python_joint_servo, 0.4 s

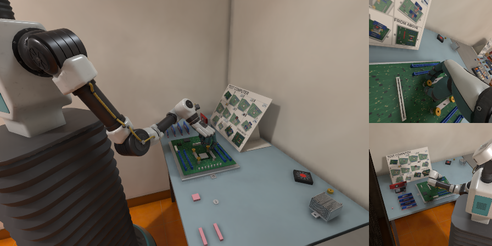R joints 13 15 83 -24 -95 87, 418 -447 57, -1 -3 -100, -5 -100 3, 18, tips 14 30 124, 24 63 126, 6 63 126, -10 42 56, -22 42 51. Torso joints 424. Base. Camera -276 -680 510, 81 42 -41, 43 -90 -6
arm.servo_j([0.223, 0.266, 1.441, -0.421, -1.655, 1.521])
arm.gripper.move(0.018)
arm.move_thumb(0.014, 0.030, 0.124)
arm.move_index(0.024, 0.063, 0.126)
arm.move_middle(0.006, 0.063, 0.126)
arm.move_ring(-0.010, 0.042, 0.056)
arm.move_little(-0.022, 0.042, 0.051)
torso.move(0.424)
base.move(0.000, 0.000, 0.000)

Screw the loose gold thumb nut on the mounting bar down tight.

arm.servo_j([-0.083, 0.507, 1.743, -0.007, -1.171, 0.888])
arm.gripper.move(0.020)
arm.move_thumb(0.015, 0.029, 0.124)
arm.move_index(0.024, 0.066, 0.126)
arm.move_middle(0.006, 0.064, 0.125)
arm.move_ring(-0.010, 0.040, 0.062)
arm.move_little(-0.021, 0.040, 0.056)
